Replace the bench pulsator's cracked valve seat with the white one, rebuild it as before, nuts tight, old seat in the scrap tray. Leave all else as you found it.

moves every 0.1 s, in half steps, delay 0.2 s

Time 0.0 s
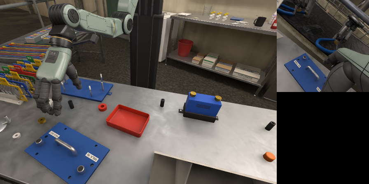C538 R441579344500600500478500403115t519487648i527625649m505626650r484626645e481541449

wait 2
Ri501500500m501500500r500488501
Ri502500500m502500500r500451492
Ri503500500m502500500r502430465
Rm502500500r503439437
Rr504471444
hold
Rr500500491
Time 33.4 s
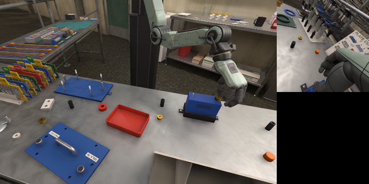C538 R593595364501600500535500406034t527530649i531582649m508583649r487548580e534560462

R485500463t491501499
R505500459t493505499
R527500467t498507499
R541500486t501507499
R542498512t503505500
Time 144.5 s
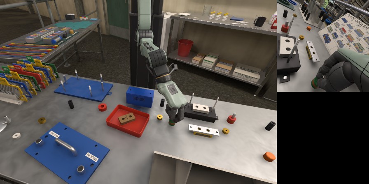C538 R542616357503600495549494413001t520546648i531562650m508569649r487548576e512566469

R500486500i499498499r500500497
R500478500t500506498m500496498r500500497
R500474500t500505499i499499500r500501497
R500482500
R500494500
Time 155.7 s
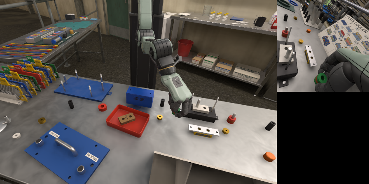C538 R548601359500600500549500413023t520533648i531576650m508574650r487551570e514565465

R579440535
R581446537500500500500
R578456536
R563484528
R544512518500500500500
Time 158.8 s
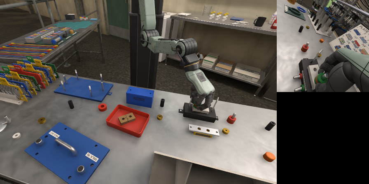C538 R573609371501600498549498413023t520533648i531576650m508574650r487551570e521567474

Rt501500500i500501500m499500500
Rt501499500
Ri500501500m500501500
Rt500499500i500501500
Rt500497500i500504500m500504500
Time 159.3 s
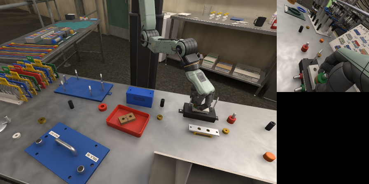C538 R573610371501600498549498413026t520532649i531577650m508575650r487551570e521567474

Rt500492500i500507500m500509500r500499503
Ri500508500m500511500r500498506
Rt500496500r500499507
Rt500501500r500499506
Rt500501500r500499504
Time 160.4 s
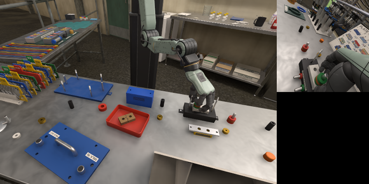C538 R573609371501600498549498413042t520525649i531586650m508587650r487548580e521567474

R509438498500502500500
R532442491500508500500
R554452486500514500500
R561476483499516498500
R562504484499514498500
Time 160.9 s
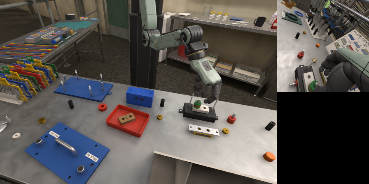C538 R578594370501600498545497411042t520525649i531586650m508587650r487548580e526565469

R571528482497516500500
R584542479497522500500
R591550478497522500500
R588550478496522498500
R575542481496518498500
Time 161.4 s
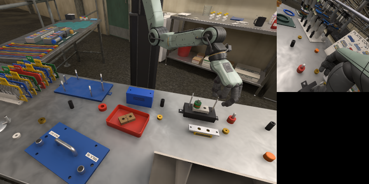C538 R598599365501600497529497404042t520525649i531586650m508587650r487548580e538559463

R558532485496514498500
R532518491497508500500
hold
hold
R498500501499500498500
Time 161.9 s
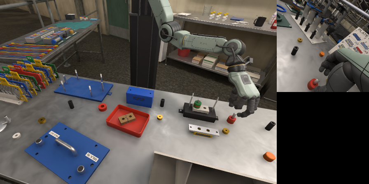C538 R614607361500600494517495402042t520525649i531586650m508587650r487548580e548553458

hold
Rt500501500i500499500m500498499
R499500496t500505500i500495500m500495499
R496500493t500505499i500498500m500497499
Rt500501500m501500500
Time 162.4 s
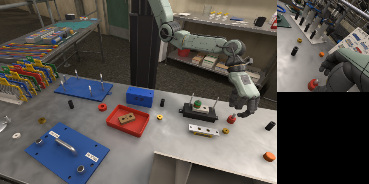C538 R613607360501600494517494402039t520527649i531585650m508585650r487548580e548553458

R497502497t500502500i500499500m500498500
Rt500506499i500496499m500497499r500500499
R500500500t500499500i500499500m500500501r500500501
Rt500501500i500498500m500498500r500500501
R500512500t500502501i500497501m500497501
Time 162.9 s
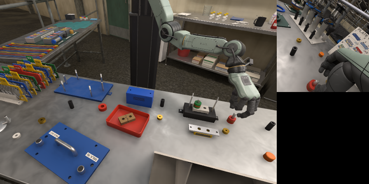C538 R613608359501600494517494402030t520532648i531581649m508582649r487548579e548553458

R498526501t500503500i500496500m500495500
R498532501t500504500i500495500m500495500r500500499
R500530500t500504500i500494500m500495500
R500522500m500495500
R500512500t500503500i500495500m500495500
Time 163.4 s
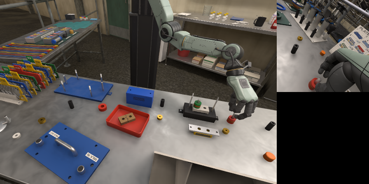C538 R613613360501600494516494402023t520534648i531577650m508577650r487548580e548553458

R500506500t500504500i500494500m500495500
Ri500494500m500495500
Rt500504500i500494500m500495500
Rt499504500i500494500m500495500
Rt499504500i500494500m500495500
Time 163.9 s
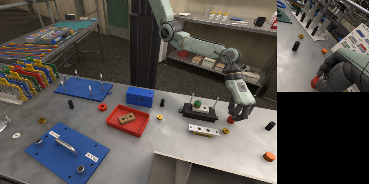C538 R613616360501600494517494402009t520540649i531567650m508569650r487548579e548553458

Rt500504500m500495500
Rt501505499i499497499m500498499
Rt501508498i499496498m500498498r500500496
Rt501508497
Rt501509497i499494498m500495498
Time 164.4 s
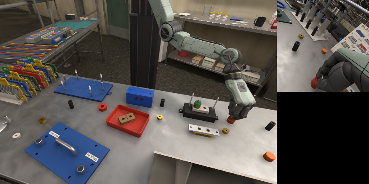C538 R613616360501600494517494402002t520543649i531563651m508565650r487548579e548553458

Rt501508498r500500497
R500498500r500500497
R500492500
R500486500r500501497
R500480500
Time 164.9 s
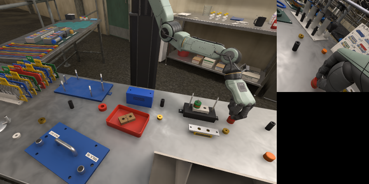C538 R613615360501600494516494402000t520544649i531562650m508565650r487548573e548553458

R500474500r500501497
R500480500
Rr500501497
hold
hold
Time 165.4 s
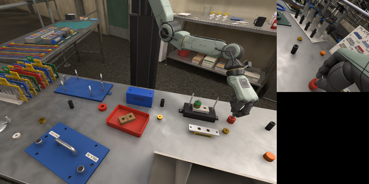C538 R613611360501600494517494402000t520544649i531562650m508565650r487550570e548553458

R498492501r500502499
R498484501
R500476500
R500468500
R496458501
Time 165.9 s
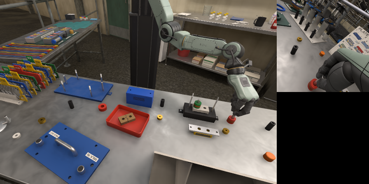C538 R613608360501600494516494402000t520544649i531562650m508565650r487552567e547553458

R490448503
R469438510500502500500
R448432515
R433432520501504502500
R427434522503504500500
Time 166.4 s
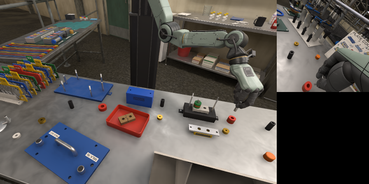C538 R608595361501600493516493401000t520544649i531562650m508565650r487552567e544556460

R430442522503504500500
R436456520501504502500
R443482516
R452510514501502502500
R461548512
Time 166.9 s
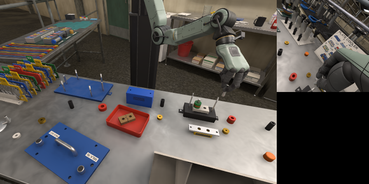C538 R589580367501600494512494401000t520544649i531562650m508565650r487552567e536561464

R471572509501502502500
R483574504
R494558502
R498532501
R500508500
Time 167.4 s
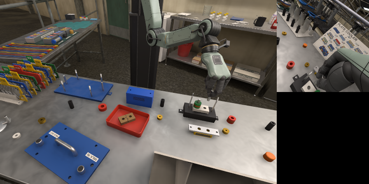C538 R582594369500600495511495401000t520544649i531562650m508565650r487552567e529565471

hold
hold
hold
R502516499
R502530499502500499500
R500528500t502509498
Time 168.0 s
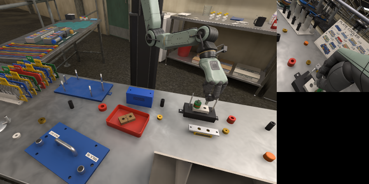C538 R582597369500600494511494401000t520544649i531562650m508565650r487552567e529565472

R500518500
R500512500
R501510502
R500508500
R500508500
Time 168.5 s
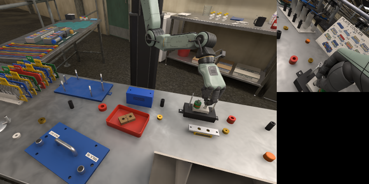C538 R582603369501600495511495401000t520544649i531562650m508565650r487552567e529565472

R500508500
R500508500
hold
hold
Rt501506498i499497499m499496498
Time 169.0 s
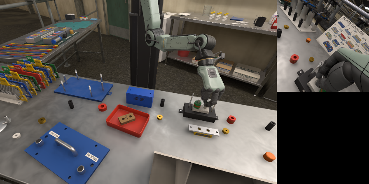C538 R582605369501600495511495401000t520544649i531562650m508564650r487552567e529565473

Rt500502500i500499500m500499500
Rt500499500i500501500m500501500
hold
Rt500499500i500501500m500501500
Rt500499500i500501500m500501500
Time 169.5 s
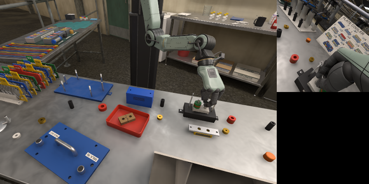C538 R582605369501600495511495401003t520543649i532564650m508566650r487552567e529565473

Rt500497500i500503500m500504500
Rt500494499i501511500m500509499r500498503
Rt500492499i499515499m500512499r500497507
Rt500490500i499514500m500511500r500497508
Rt500490500i499511500m500510501r500498508
Rt500489500i500509500m500509500r500499506
